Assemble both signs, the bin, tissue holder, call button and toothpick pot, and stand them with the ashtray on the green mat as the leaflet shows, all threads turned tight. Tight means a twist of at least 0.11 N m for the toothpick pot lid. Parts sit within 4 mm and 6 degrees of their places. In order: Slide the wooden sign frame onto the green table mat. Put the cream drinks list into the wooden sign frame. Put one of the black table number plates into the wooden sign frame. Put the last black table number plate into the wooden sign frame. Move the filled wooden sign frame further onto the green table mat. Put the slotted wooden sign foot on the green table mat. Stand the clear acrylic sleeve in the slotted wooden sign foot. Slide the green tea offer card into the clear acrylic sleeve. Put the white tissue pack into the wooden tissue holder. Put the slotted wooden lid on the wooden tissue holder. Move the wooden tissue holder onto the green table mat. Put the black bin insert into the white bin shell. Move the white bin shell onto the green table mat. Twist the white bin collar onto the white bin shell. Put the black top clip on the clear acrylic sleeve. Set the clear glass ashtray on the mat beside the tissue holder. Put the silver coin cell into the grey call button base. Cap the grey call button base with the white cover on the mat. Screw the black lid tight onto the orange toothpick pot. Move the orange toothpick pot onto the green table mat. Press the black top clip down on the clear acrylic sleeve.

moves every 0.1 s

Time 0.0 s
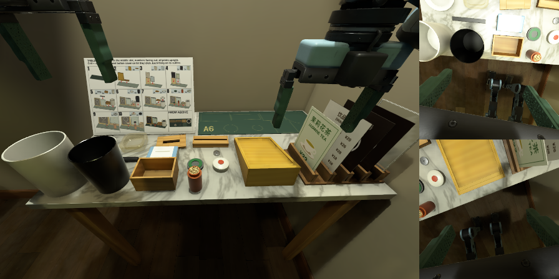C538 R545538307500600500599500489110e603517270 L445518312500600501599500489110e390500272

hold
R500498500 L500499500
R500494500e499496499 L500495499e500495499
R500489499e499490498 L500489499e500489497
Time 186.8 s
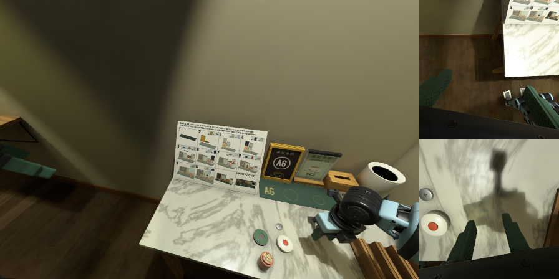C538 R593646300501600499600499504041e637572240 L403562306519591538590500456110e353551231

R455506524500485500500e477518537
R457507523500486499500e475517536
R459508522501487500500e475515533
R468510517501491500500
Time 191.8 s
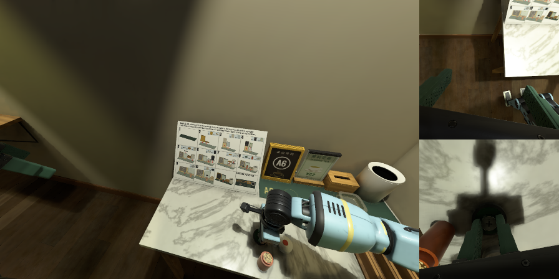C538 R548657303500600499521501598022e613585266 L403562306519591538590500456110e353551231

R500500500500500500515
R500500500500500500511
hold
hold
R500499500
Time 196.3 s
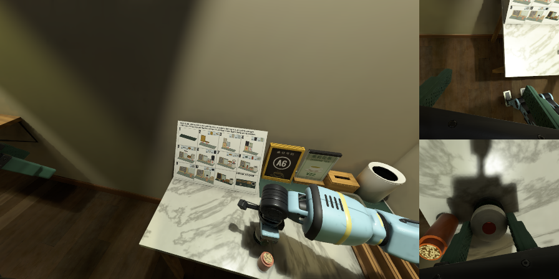C538 R547652303509600498521500598053e610583270 L403562306519591538590500456110e353551231

R492509502
hold
hold
R500500500
R500501500
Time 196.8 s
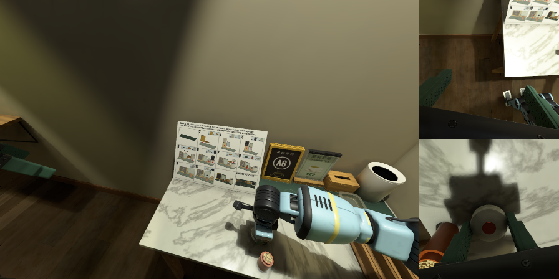C538 R545654303509600498521500598053e608584272 L403562306519591538590500456110e353551231

R504503499
R507505498
R506505498
R503504499
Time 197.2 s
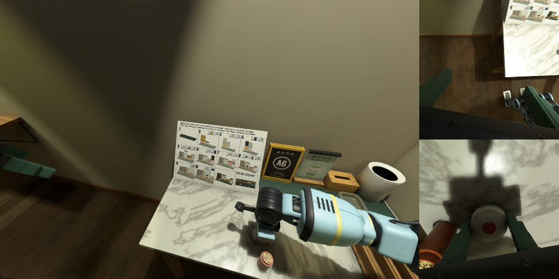C538 R547656303509600498521500598053e609585270 L403562306519591538590500456110e353551231

R503502499
R503501499
R502501500500500503500
R501502501501500505500
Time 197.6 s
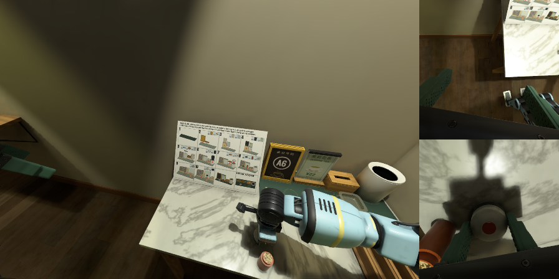C538 R548656303508600498521500598053e610585269 L403562306519591538590500456110e353551231

R500502501501500506500
R499502500501500505500
hold
hold
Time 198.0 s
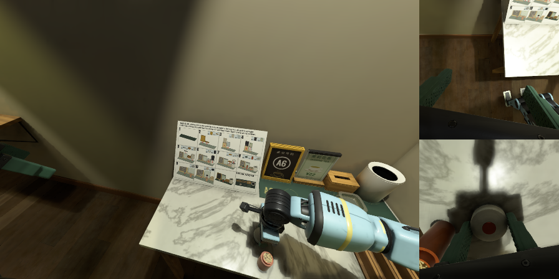C538 R547657303501600499521500598053e613585267 L403562306519591538590500456110e353551231

R500503500
R500505500
R500506500
R500507500
hold
R500506500
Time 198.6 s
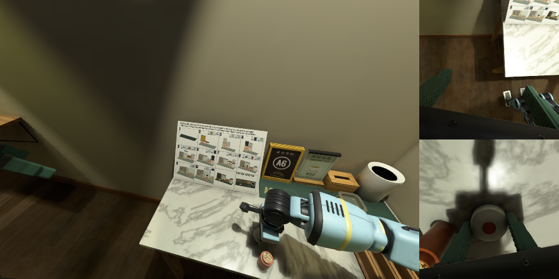C538 R548657303501600499521500598053e613585267 L403562306519591538590500456110e353551231

R500503500
R500500500
R500496500
R500493500
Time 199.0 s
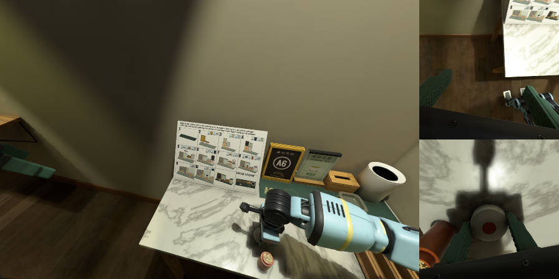C538 R547656303501600499521501598053e613585267 L403562306519591538590500456110e353551231

R500494500
hold
hold
R506494507
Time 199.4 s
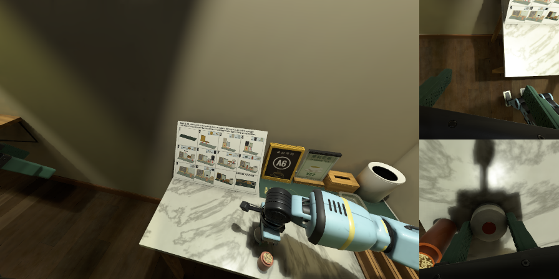C538 R548655303501600499521500598053e613584267 L403562306519591538590500456110e353551231

R514489514
R526489524
R534493531
R538495535
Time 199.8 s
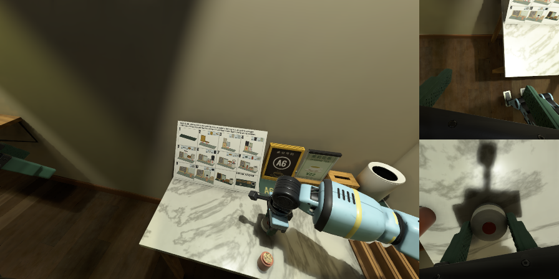C538 R557651312501600499521501598053e616580266 L403562306519591538590500456110e353551231

R539495537e505487502
R540496537
R540497537
R539499536
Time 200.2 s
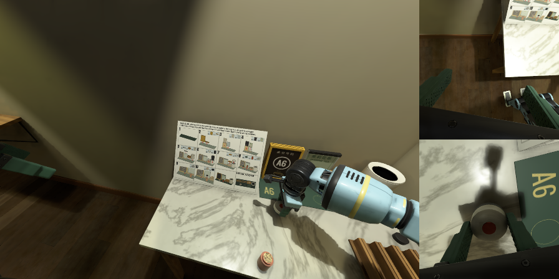C538 R574650328501600499521501598053e617576268 L403562306519591538590500456110e353551231

R539498536
R538500536
R536503533
R527507525
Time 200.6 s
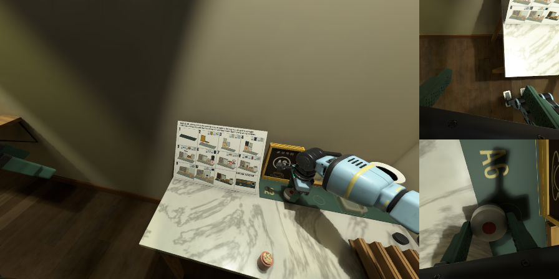C538 R590650343501600498521502598053e612575273 L403562306519591538590500456110e353551231

R516510515
R507508507
hold
hold
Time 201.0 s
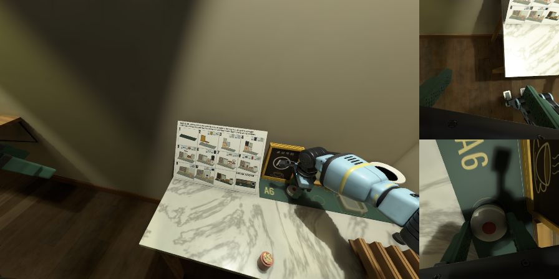C538 R595653347501600499521501598053e608576275 L403562306519591538590500456110e353551231

hold
R499504500
R499508500
R500510500500500499500
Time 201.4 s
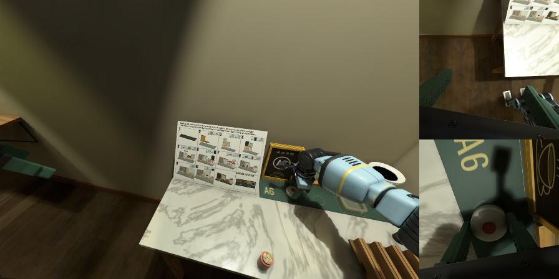C538 R595655347501600499521501598053e608577276 L403562306519591538590500456110e353551231

R501508500
hold
R499501500
hold
hold
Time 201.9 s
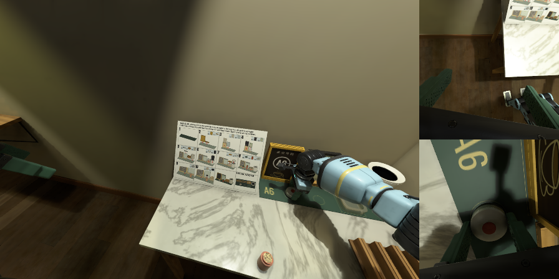C538 R595657347502600499521500598053e607578276 L403562306519591538590500456110e353551231

R499501500500500500514 L511507503498501497460
R499500500500500500513 L524515506497501494460
R500491500 L539524508494501490463
R503482499500501500500 L550531508491501486500
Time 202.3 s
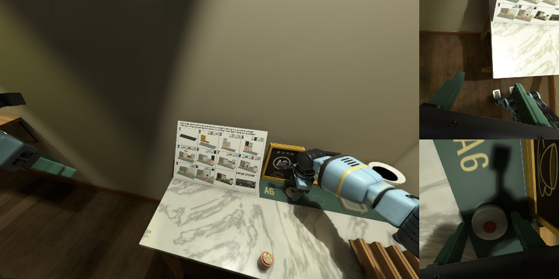C538 R595654347502600499522500598066e608577276 L415570309529590531588487455067e353549234

R514481493500506500500e517488492 L557536504488499484500
R526487486500512500491e524489485 L559538500485498483500
R537492479500518501500 L560538496482496482500
R544496475500522501500 L559539492480494481500
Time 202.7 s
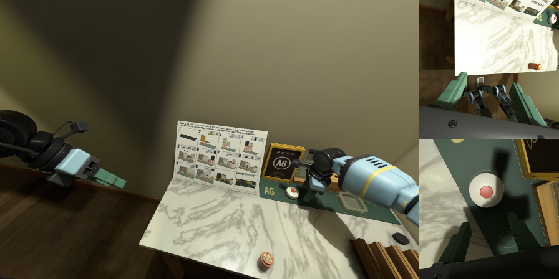C538 R607649340502600499541500591057e617573269 L440586308551585512583456466066e356544247

R547497474500525501500 L558539489478492482500e513496537
R547498473500526501500 L557540488475491483500
R547499473500528501500 L556540488473489485500
R547500473500529500500 L556541487471487486500
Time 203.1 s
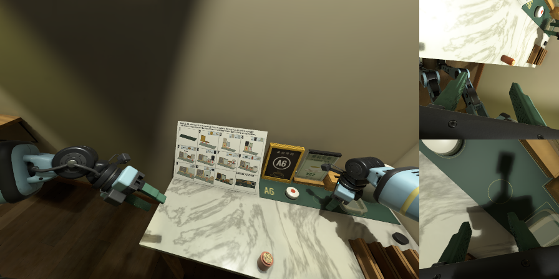C538 R627648329500600499574500568057e628572257 L465603304569571491572430499066e362545265

R546499474500529500500 L555540486470486488500e529519545
R546499474500529501500 L554540487469486490500
R547500474500529501500e512493481 L554540487469485492500
R548500474500529501500 L555540487469485493500
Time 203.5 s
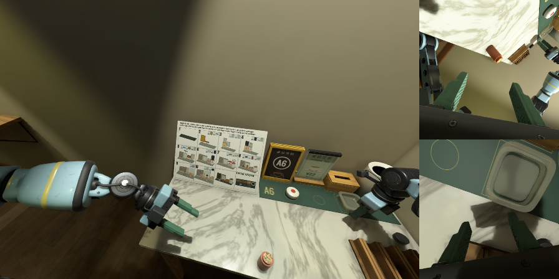C538 R647648318500600499595501530057e634569247 L488620298582553478557431545066e376556283

R547500474500528500500 L555539487468486494500
R546502473499526500500 L556538486468486495500
R546502474500524501500 L557536485468486496500
R544504475500522500500 L557534485468486496500
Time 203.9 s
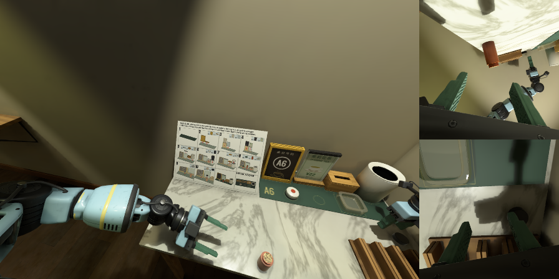C538 R667649307498600499600501492057e637568242 L512636292590535474540459582066e393580290

R535508480500517500500 L557531485468486496500e544554492
R522509488500511500500 L554527485469487497500
R511507494 L544520488475489497500
L531514492482492497500
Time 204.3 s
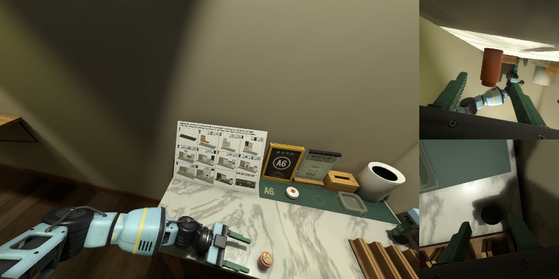C538 R676652302498600499598501478057e636570242 L533647286595520478524495597066e411600285

L516507497490496498500
hold
L500500501
hold
R500501500 L501500500
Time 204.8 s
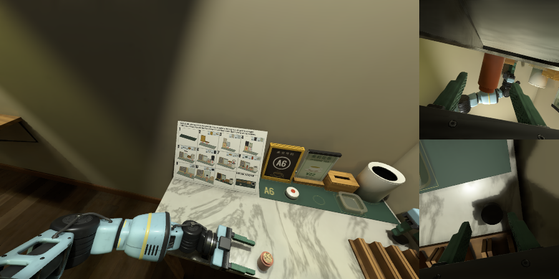C538 R676652302499600499598501479057e636570242 L535648286596518478522500598066e415604283

R501508500500500499500 L508501499
R501516501 L516502497
R501518501499500499500 L520503496
R500515500499500499460 L519503496500499500500
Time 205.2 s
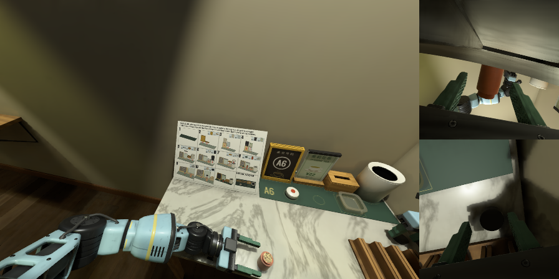C538 R676657303500600499598500479057e634573245 L541649285596518479522500598066e419606283

R500509499500500499460 L516503496
R500503499500500500460 L512502497
R501500500500500500490 L507501499
R500500501500500500490
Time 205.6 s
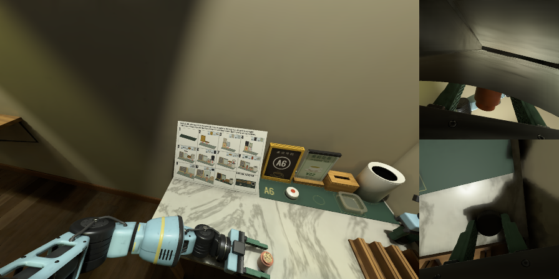C538 R676659302500600499598500479037e633575247 L546650284596518479521500598066e424608283

R500500500500500500490
L499500500500500500460
L500500500500500500460
L500500500500500500460
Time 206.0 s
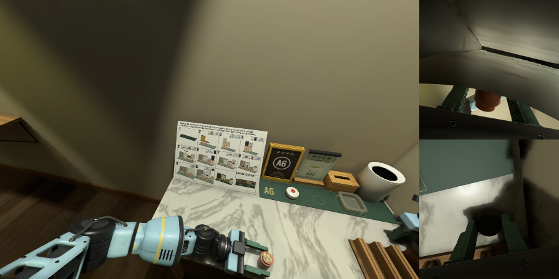C538 R676659302500600499598500479037e633575246 L546650284596518479521500598046e424608283

L500500500500500500460
L500500500500500500490
L500500500500500500490
L500500500500500500490
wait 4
R499488500500496500500
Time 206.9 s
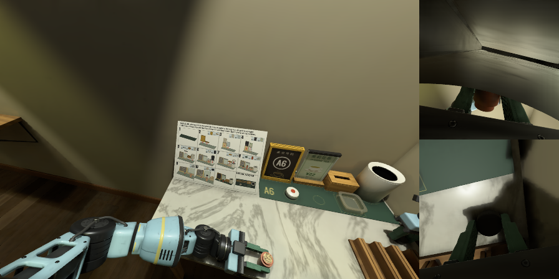C538 R676659302500600499598500480037e633575246 L546650284596518479521500598037e424608283

R497474501500491500500
R489462500501480500500e518474476
R479458499501469501500
R468462498501463501500
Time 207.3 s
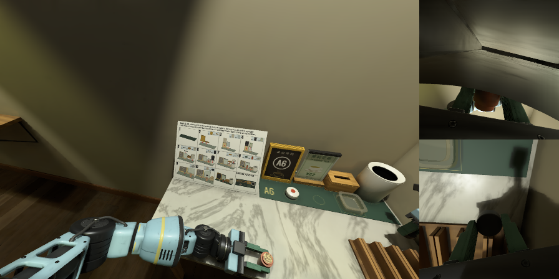C538 R670643302500600500599500514037e640565237 L546649284596518479521500598037e424608283

R460470499501461501500
R456478499501460501500
R455484499501460501500
R455490499501460500500
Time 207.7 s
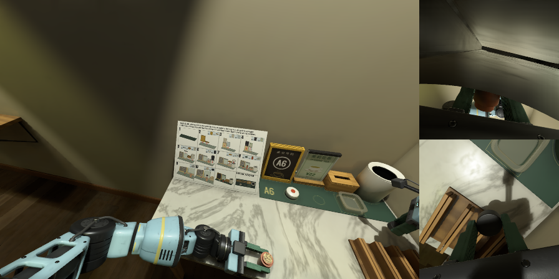C538 R651634302499600502575500567037e643559227 L546649284596518479521500598037e424608283

R456494499502460500500
R456497500502460500500
R457498499502461500500
R458499499502461500500
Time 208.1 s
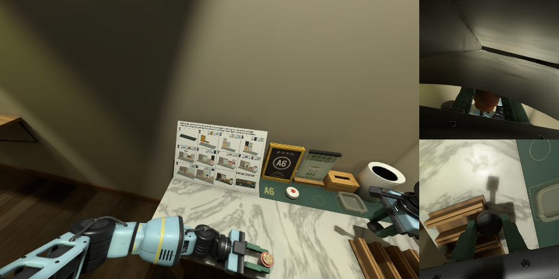C538 R633632301498600504524497597037e643558225 L546649284596518479521500598037e424608283

R458499499502461500500
R458500499503461500500e499500505
R459501499503461499500e499500506
R459501499503461499500
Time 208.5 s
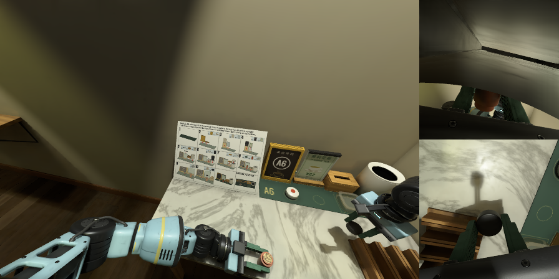C538 R615633301496600506466493594037e643559227 L546650284596518479521500598037e424608283

R459502498503460499500 L500500500
R459501497503461499500
R459501496503461499500
R458501496503461499500
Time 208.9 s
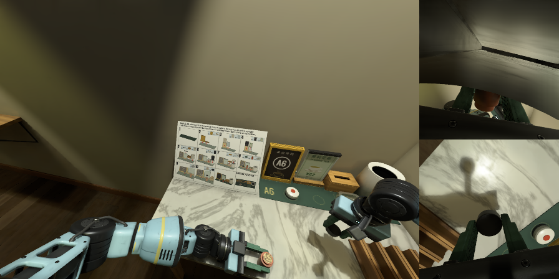C538 R597633299493600507420491559037e642562231 L546650284596518479521500598037e424608283

R458501495504461499500
R457501494504461499500e494506517
R456501493504461499500
R456501492504461498500
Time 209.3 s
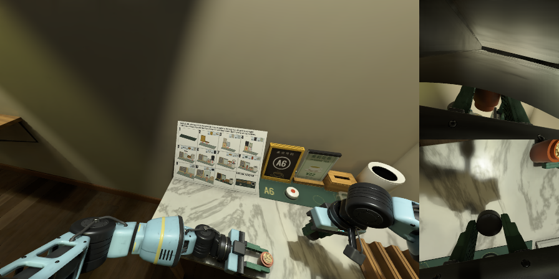C538 R579633296491599508401490504037e639565238 L546650284596518479521500598037e424608283

R455501489504461498500
R454501485505461499500
R454501481505461499500
R454503477505462498500
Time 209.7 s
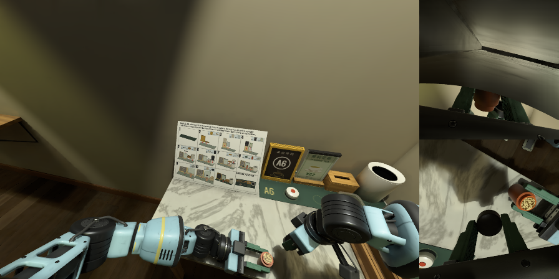C538 R559634289488599509415494448037e634570247 L546650284596518479521500598037e424608283

R456505476505465498500e482512526
R466510480503473499500
R478513487502482499500
R490510494501491500500
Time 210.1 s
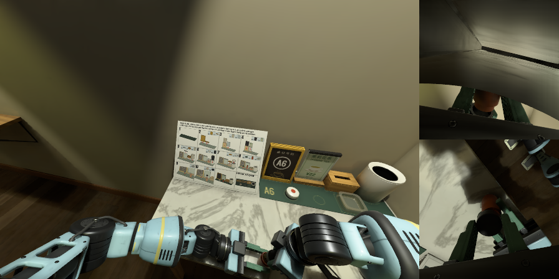C538 R546638281487599509439499421037e628575255 L546649284596518479521500598037e424608283

R497504498
hold
R500500500
R500500500500500499500
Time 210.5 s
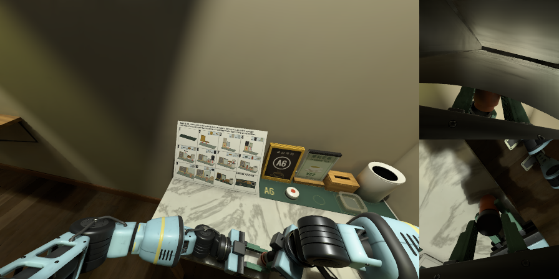C538 R546638281486599509439499420037e627576255 L546649284596518479521500598037e424608283

R501500500499500498500
R501500500499500497500
hold
hold
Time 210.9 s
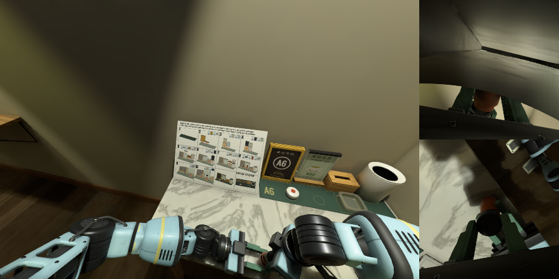C538 R546638281489599508439500420037e626576257 L546649284596518479521500598037e424608283

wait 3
R497503501
R495506503
R496506503
R498504502
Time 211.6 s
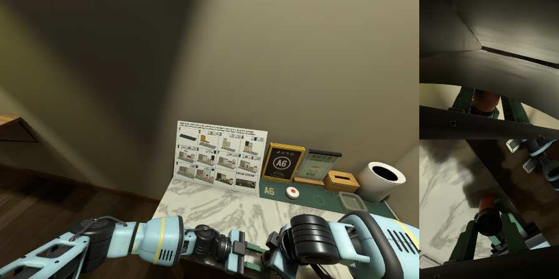C538 R545640282490599508439500420037e625577258 L546649284596518479521500598037e424608283

R498502501
R498501501499500500500
R498501501497500496500
R499502501495500493500
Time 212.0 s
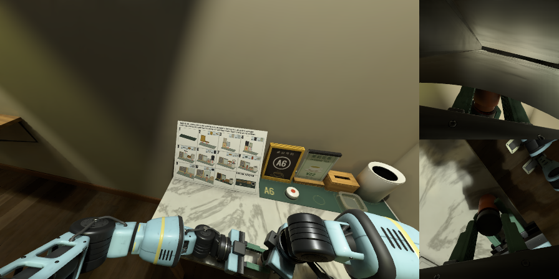C538 R544641283492599506439500420037e623578260 L546649284596518479521500598037e424608283

R500503501494500492500
R500503500495500494500
R500502499
hold
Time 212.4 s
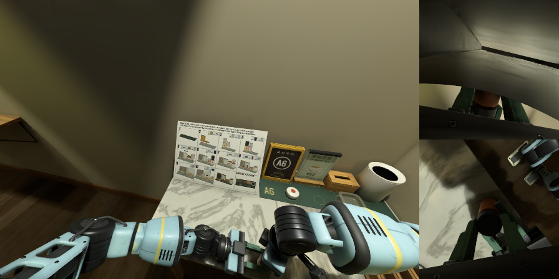C538 R544642283500600500440500420037e619579265 L546649284596518479521500598037e424608282

hold
hold
R500501500500512500504
R500500500500525500500
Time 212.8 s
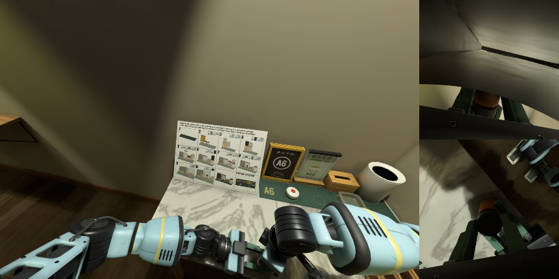C538 R544642283500600500430500428037e619579264 L546649283596518479521500598036e424608283

R500500500500538500500
R500500500500547500500
R500501500500550500500
R500500500500551500500
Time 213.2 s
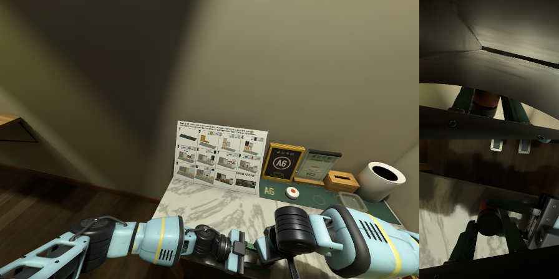C538 R544642283500600500401500488037e618584262 L546649284596518479521500598036e424608283

R500500500500552501500
R500500500499552501500
R499500500499551501500
R499501500500551500500 L500500500500500499500
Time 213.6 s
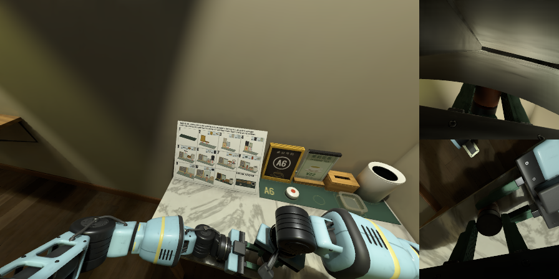C538 R544642283500600500420500560037e617589258 L546649284596518479521500598036e424607283

R499501500500551500500
R500500500500552501500
R500500500500552501500
R500500500500551501500
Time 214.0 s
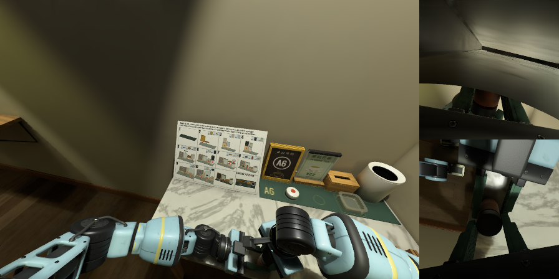C538 R544642283500600500484500599037e615595255 L546649283596518479521500598036e424608283

R499501500500551501500
R500501501499552500500
R500501501499552500500
R500501500500551501500
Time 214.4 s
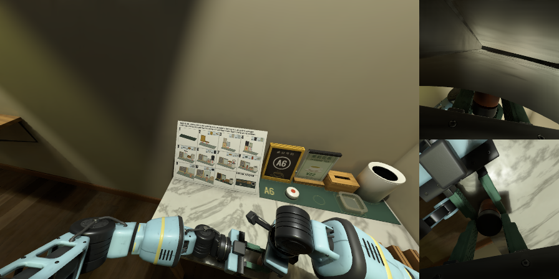C538 R544642283500600500557500582037e612602250 L546649284596517479521500598036e424608282

R500501500500551501500e494511491
R500501500499552500500e497504497
R500500500499552501500e499500500
R500500500500551501500e499502498
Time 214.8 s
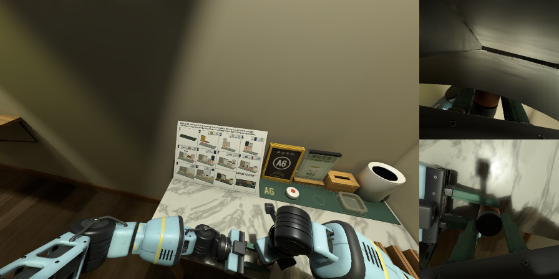C538 R544643283500600500598500520037e611605248 L546649284596518479521500598036e424608282

R500500500500551501500e500501498
R500500500500552501500e499502498
R500500500499552502500e500501498
R500501500499552502500e501499500
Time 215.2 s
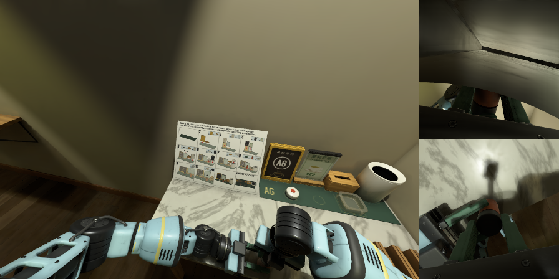C538 R544643283500600500589500454037e610606248 L546649284596518479521500598036e424608283

R500500500500551501500e500500499
R500500500500550501500e501499500
R500500500501542501500e504494503
R500500500500532500515
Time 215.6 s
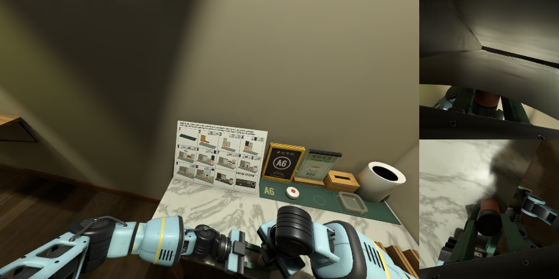C538 R544642283500600500533500406037e611605248 L546649284596518479521499598036e424608283

R500500500500518500509e499500500
hold
hold
R500501500500498500500
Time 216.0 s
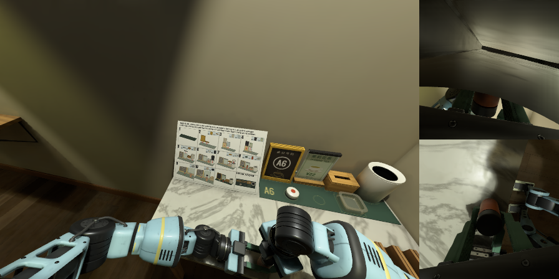C538 R544643283500600500523500403046e611605248 L546649284596517479521500598036e424608282

R500501500500487500500
R500500500500474500500
R500499500501461500500
R500499501501451500500
